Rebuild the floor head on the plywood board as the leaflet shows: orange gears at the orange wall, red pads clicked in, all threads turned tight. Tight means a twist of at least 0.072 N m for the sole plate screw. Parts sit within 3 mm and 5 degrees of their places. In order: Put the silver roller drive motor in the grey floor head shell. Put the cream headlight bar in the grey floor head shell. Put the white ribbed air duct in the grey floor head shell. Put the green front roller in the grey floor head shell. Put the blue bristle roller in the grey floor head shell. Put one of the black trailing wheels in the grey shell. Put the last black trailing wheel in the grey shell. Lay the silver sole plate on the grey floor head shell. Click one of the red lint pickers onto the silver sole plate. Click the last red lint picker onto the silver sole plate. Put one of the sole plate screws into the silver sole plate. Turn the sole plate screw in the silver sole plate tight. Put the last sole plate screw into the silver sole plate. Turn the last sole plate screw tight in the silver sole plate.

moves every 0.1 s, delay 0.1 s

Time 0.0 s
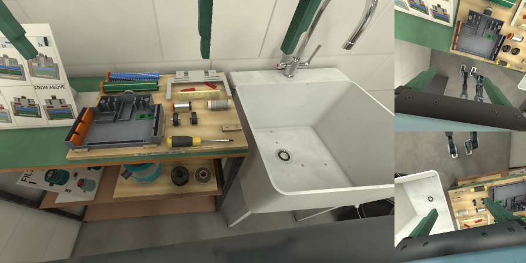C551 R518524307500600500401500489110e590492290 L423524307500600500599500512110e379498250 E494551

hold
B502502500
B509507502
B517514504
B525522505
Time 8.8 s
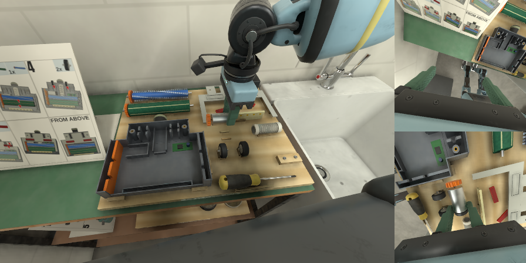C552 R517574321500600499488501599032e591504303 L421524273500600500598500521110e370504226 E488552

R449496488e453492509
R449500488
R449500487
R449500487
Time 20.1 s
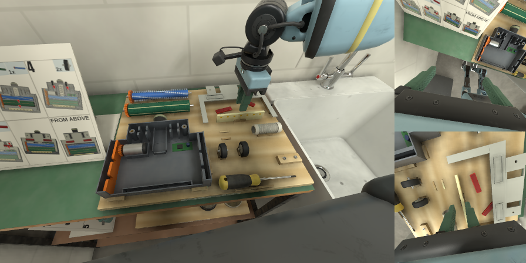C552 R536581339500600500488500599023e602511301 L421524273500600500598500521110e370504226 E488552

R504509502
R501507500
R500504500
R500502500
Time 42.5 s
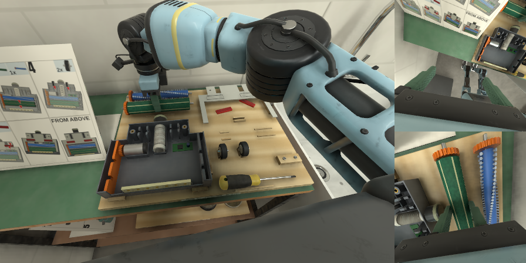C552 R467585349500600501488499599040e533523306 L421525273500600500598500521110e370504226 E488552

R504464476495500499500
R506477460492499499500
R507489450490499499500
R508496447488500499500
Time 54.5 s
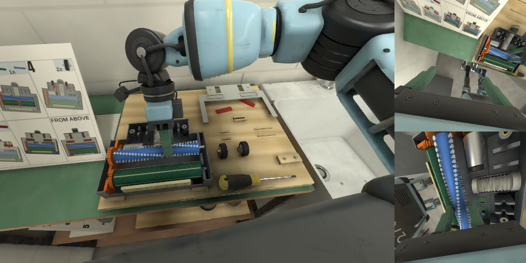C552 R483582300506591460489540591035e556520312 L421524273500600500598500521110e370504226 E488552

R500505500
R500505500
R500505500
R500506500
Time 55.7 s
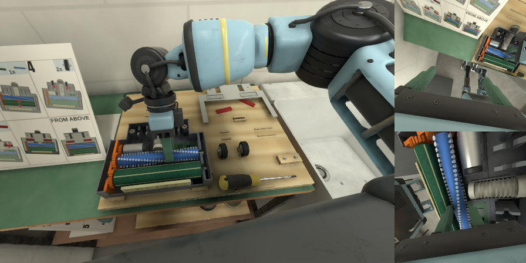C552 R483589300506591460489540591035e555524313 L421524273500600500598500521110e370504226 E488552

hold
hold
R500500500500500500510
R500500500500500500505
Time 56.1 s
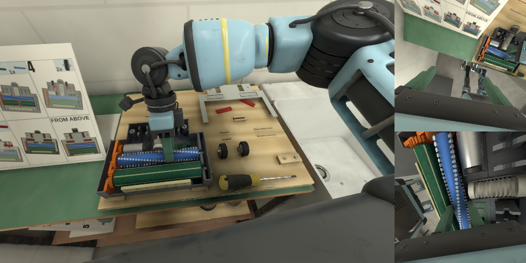C552 R483589300506591460489541591039e555524313 L421524273500600500598500521110e370504226 E488552

hold
hold
R500497501
R500489505
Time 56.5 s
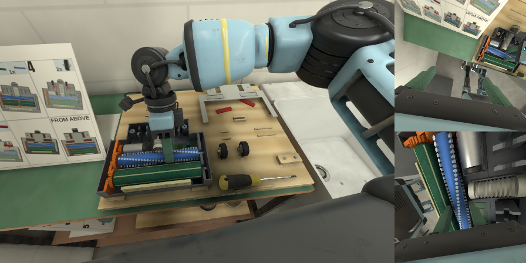C552 R483588300506591460489541591040e555523313 L421524273500600500598500521110e370504226 E488552

R500480507501499500500
R503473506501496501500e501484497
R507474503501492502500
R512484502502487503500
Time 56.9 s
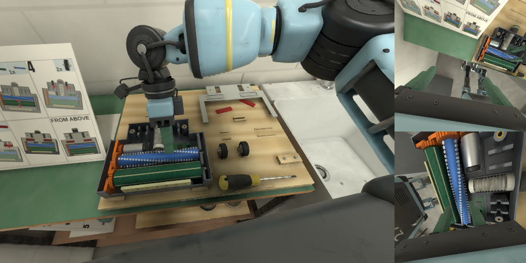C552 R484578303507592462483539591040e557518312 L421524273500600500598500521110e370504226 E488552

R515496500503482504500
R516501501504481504500
R516501501504482504488
R516500501503482504500
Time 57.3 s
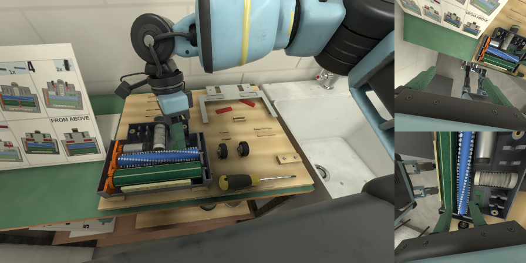C552 R491577303510594469458533584030e562517312 L421524273500600500598500521110e370504226 E488552

R516500502503481504500
R515501502503481504500e513496499
R515501501503482504500e514497499
R515500501503482504500e515498499
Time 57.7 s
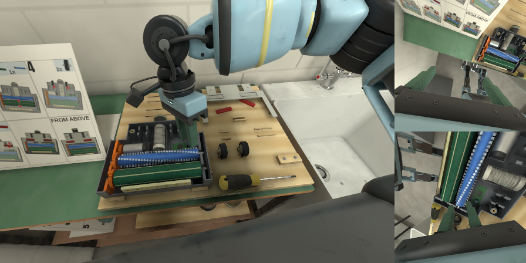C552 R498577304512596476434525571028e568516312 L421524273500600500598500521110e370504226 E488552

R515500501503481504500e517500499
R515500502504481504500
R516501501504482504500
R515500501503482504500
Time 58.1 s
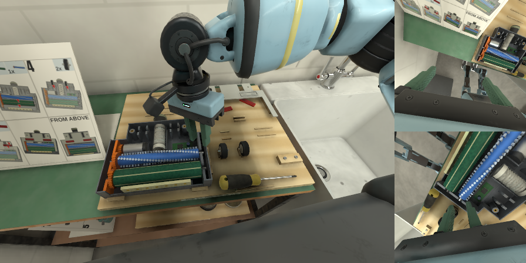C552 R504577304511598485415517550028e575516311 L421524273500600500598500521110e370504226 E488552

R515500501503482504500
R515500501503481504500
R514501501503482504500
R514501501503482504500
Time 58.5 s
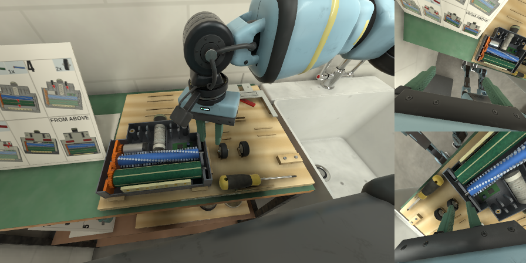C552 R511577305508599492404510526028e584518310 L421524273500600500598500521110e370504226 E488552

R515500501503482504500
R515500501503482504500e522501494
R513501501503482504500e519501494
R511502501503485503500
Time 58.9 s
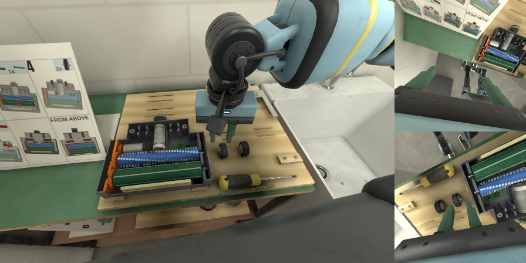C552 R517577305503600498400503499028e592519308 L421524273500600500598500521110e370504226 E488552

R508505501502490502500
R505508501501494501500
R502509500
R500507500
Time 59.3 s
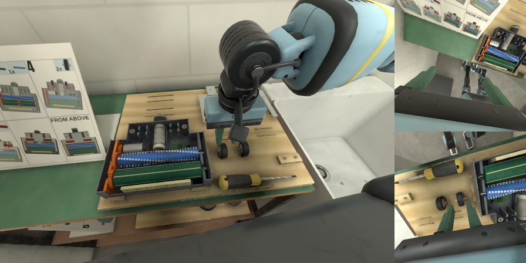C552 R519580305501600500401501488028e596522307 L421524273500600500598500521110e370504226 E488552

R500504500500500500500
R500502500
hold
R500501500
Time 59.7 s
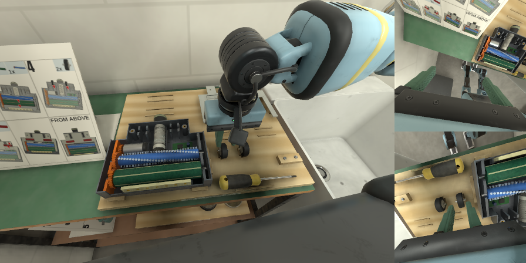C552 R519582305501600500401501488028e596522308 L421524273500600500598500521110e370504226 E488552

hold
hold
R500507500500500501500
R499514501
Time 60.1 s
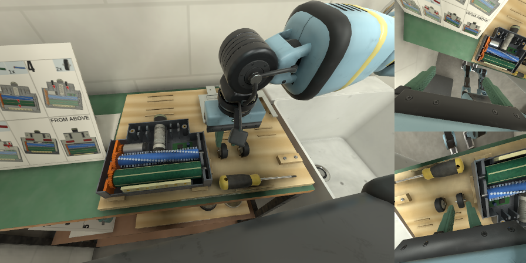C552 R519583305500600500401500488028e596523308 L421524273500600500598500521110e370504226 E488552

R499515501499500501500
R499510500
R500506500
R500504500
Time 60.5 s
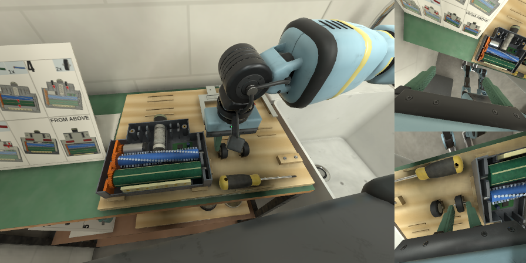C552 R519588305499600499401499488028e596526308 L421524273500600500598500521110e370504226 E488552

hold
R500501500
R500500500500500500479
hold
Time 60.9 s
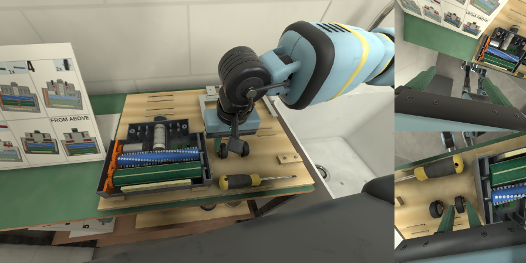C552 R519588305499600499401499488019e596526308 L421524273500600500598500521110e370504226 E488552

hold
hold
R501499500
R501490500
R500479500e499485497
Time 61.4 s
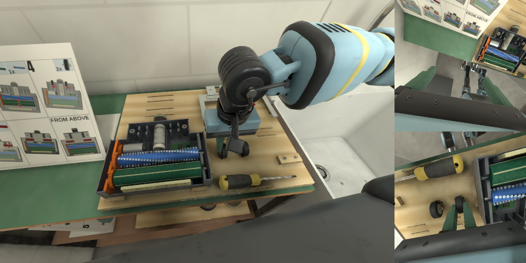C552 R519588305499600499401499488015e597526308 L421524273500600500598500521110e370504226 E488552

R496466500
R490459501
R476465506
R462479510
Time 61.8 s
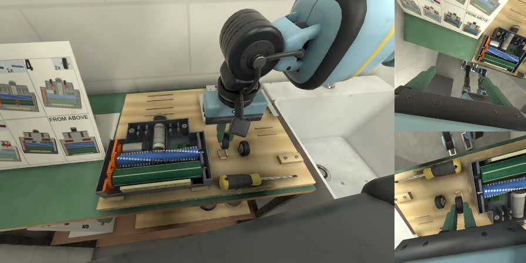C552 R516572306499600500401499489015e592516308 L421523272500600501598500521110e370503226 E488552

R452491512
R449498512e449496509
R449500512e450498506
R449500513e450498502
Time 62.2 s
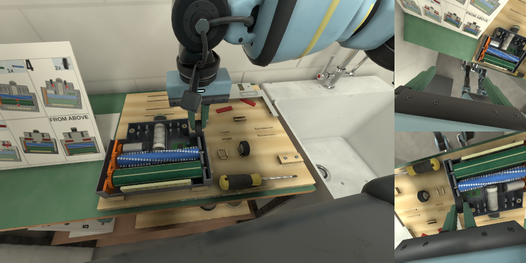C552 R496569311500600499401500489015e570515312 L421524273500600500598500521110e370504226 E488552

R450502513
R449501513
R450501512
R455504511
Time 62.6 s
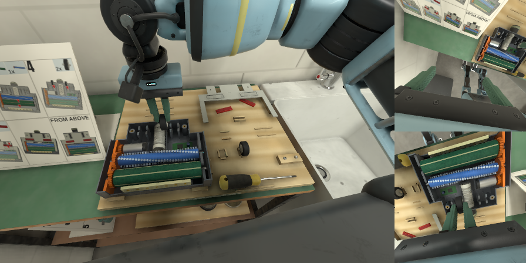C552 R474569316500600499401500488015e548517310 L421524273500600500598500521110e370504226 E488552

R468510509
R481516506500500500500
R491515503
R497510502
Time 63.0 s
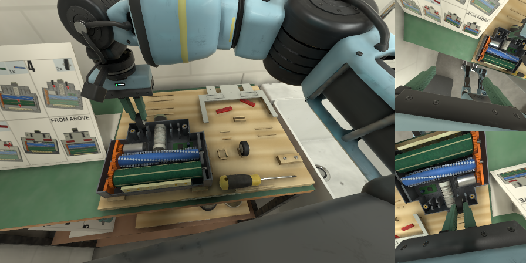C552 R461574319500600499401500489015e538520308 L421524273500600500598500521110e370504226 E488552

R500506501
R500504500
R500502500
R500501500
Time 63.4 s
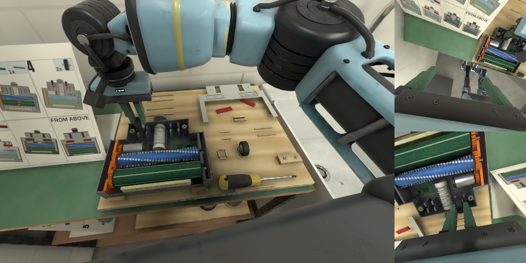C552 R461576319500600499401500488015e537521308 L421524273500600500598500521110e370504226 E488552

hold
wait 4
R500502501
R500504501501499501500
R500505501501499502500
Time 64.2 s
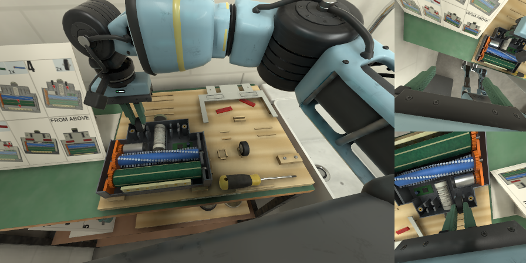C552 R461577320500600500401500488015e538522308 L421524273500600500598500521110e370504226 E488552

R500505500
R500506500
R500506500
R500506500
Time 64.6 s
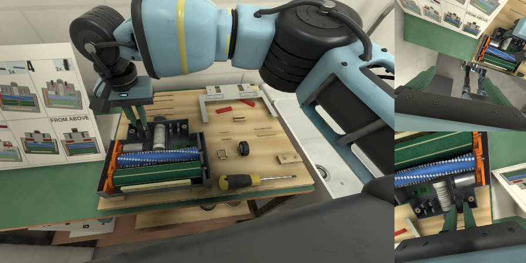C552 R461579320498600500401498488015e539523309 L421524273500600500598500521110e370504226 E488552

R500506500
R500506500
R500505500
R500505500
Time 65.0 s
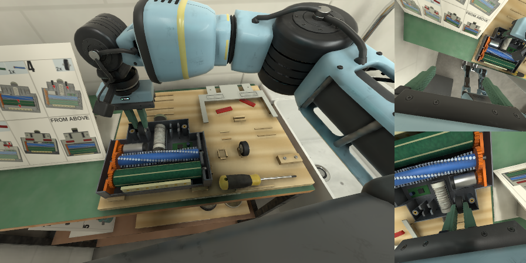C552 R461582320498600500401498488015e539525309 L421524273500600500598500521110e370504226 E488552

R500506500
R500506500
R500506500
R500505500
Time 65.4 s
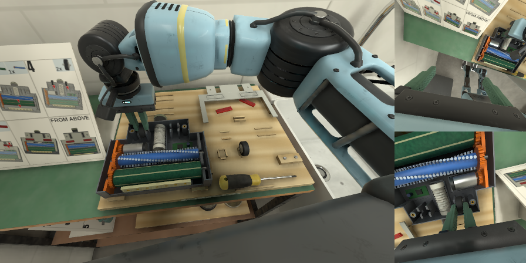C552 R461584320498600500401498487015e539526309 L421524273500600500598500521110e370504226 E488552

hold
hold
hold
R500501500500500500510
R500501500500500500507
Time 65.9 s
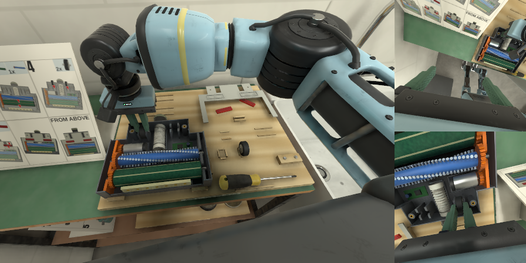C552 R461585320498600500401498488015e539526309 L421524273500600500598500521110e370504226 E488552

hold
hold
R500494500
R500483500
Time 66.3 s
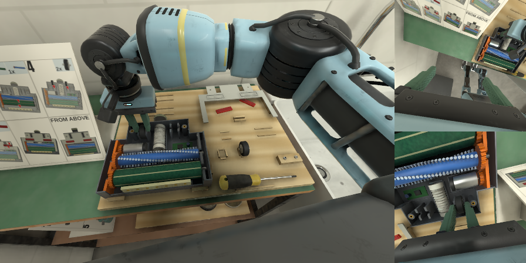C552 R461585320498600500401498488022e539526309 L421524273500600500598500521110e370504226 E488552

R510479498
R527483495e527483505
R543491493e544486508
R551496492500500499500e551494508
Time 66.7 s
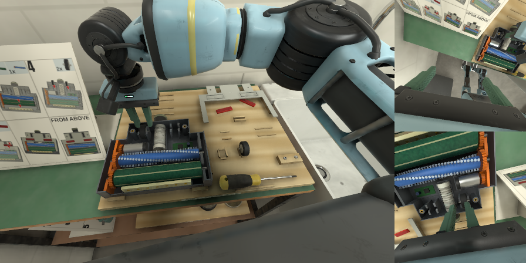C552 R469578318498600501401498488022e550520311 L421524273500600501598500521110e370504226 E488552

R554500491500500499506e553499506
R553499491e553497502
R553500490e551496498
R555500490
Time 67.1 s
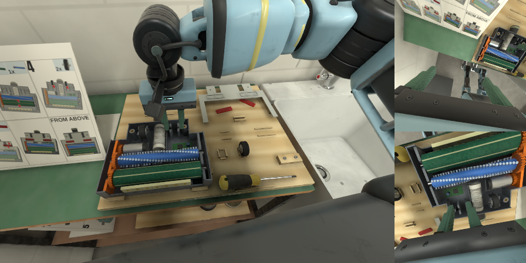C552 R491577315498600501401498488028e572519312 L421524273500600501598500521110e370504226 E488552

R555500491500500499500
R554501491
R554501491
R553500491e550502480
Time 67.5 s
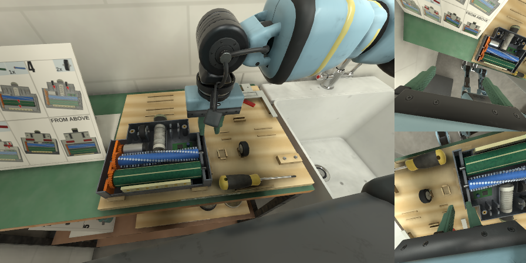C552 R514578310498600501401499488028e595520307 L421524273500600500598500521110e370504226 E488552

R546501492499500499500
R535505493
R522508496500500499500
R511508499
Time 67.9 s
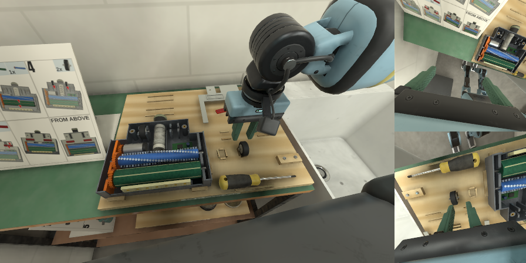C552 R532579307499600501401499488028e610522301 L421524273500600500598500521110e370504226 E488552

R504507500
R501505500
R500503500
R500502500
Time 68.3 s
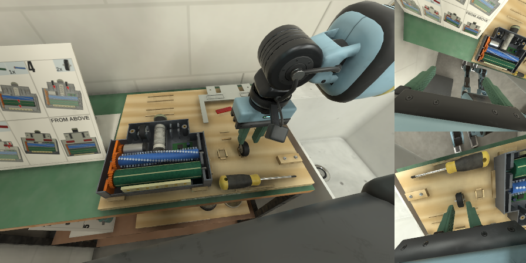C552 R534582307499600501401499487028e611524300 L421524273500600500598500521110e370504226 E488552

hold
hold
hold
R500508500499501499500
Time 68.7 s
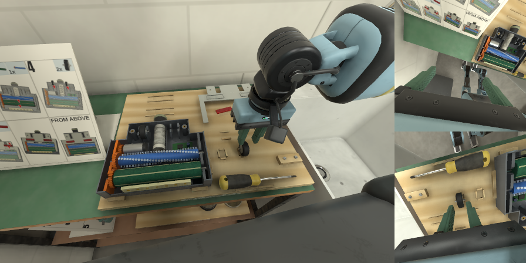C552 R534582307499600501401499488028e611524300 L421524273500600500598500521110e370504226 E488552

R500515500498501499500
R500515501
R500510501
R500506500
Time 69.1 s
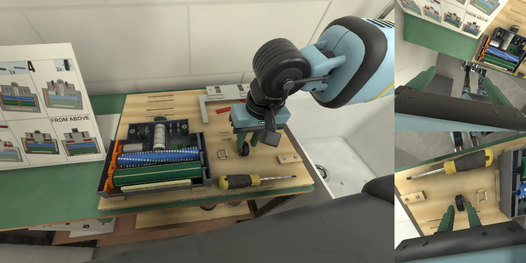C552 R534587307500600499401500488028e610527301 L421524273500600500598500521110e370504226 E488552

R500504499
R500502500
hold
hold
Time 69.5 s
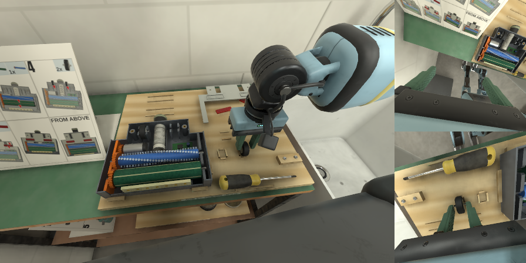C552 R534589307500600499401500488028e610527301 L421524273500600500598500521110e370504226 E488552

R500500500500500500479
hold
hold
hold
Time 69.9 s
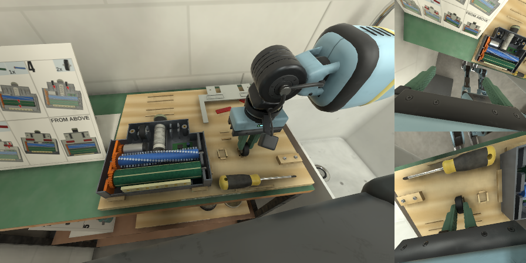C552 R534589307500600499401500488015e610527301 L421524273500600500598500521110e370504226 E488552

R500498500
R500489500
R499478500e500488498
R496465501e497479498
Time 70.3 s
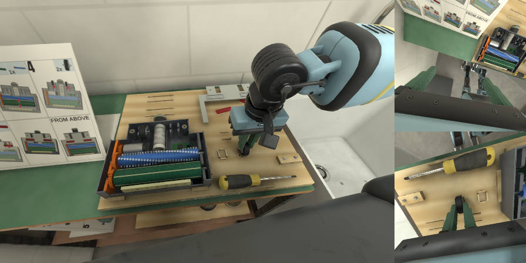C552 R534585307500600499401500488015e610525301 L421524273500600500598500521110e370504226 E488552

R489458503
R474466508
R459482512
R450492515
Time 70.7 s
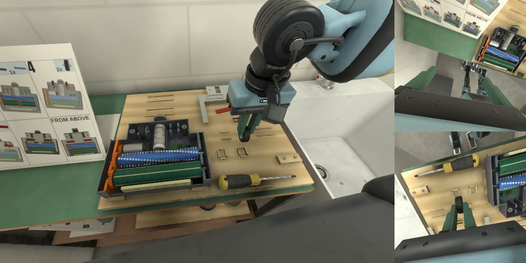C552 R526571310500600499401500488015e600517305 L421524273500600500598500521110e370504226 E488552

R447498516e450494517
R448500516500500501500e448494513
R449500516
R449501516
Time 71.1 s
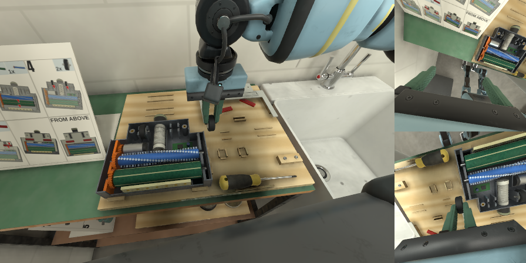C552 R504569316501600498401501488015e578515311 L421524273500600500598500521110e370504226 E488552

R452504515
R463509512
R477515508
R489516504
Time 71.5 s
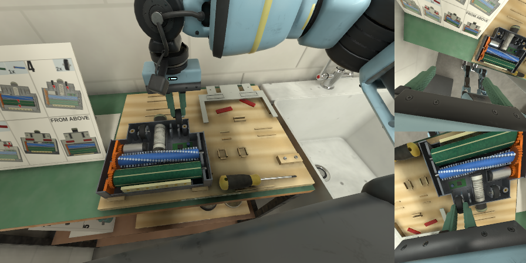C552 R486572322501600499401500488015e562518312 L421524273500600500598500521110e370504226 E488552

R496511502
R499507501
R500505500
hold
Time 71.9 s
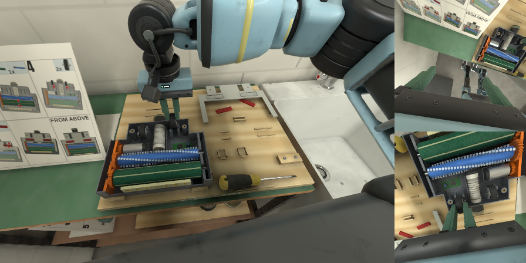C552 R484576322500600499401500488015e560520312 L421524273500600500598500521110e370504226 E488552

hold
hold
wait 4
R500502500
R500504500501500499500
